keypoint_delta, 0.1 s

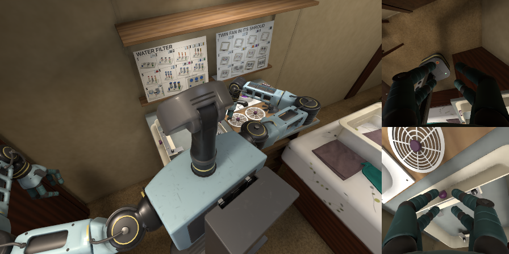R 160 714 777, -18 98 11, -16 8 -98, 21, tips 18 -19 131, 19 19 131, -19 19 131, -19 -19 131. L -585 650 322, 18 98 2, -11 0 99, 33, tips 18 25 131, 19 -25 131, -19 -25 131, -19 25 131. Base. Camera 828, -4 72 70, 100 6 0

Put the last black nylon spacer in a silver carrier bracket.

R539501565503494524474495525t500500500i500500500m500501500r500500500 L500500500500500496499500505i500500500m500500500r500500500 B500500500
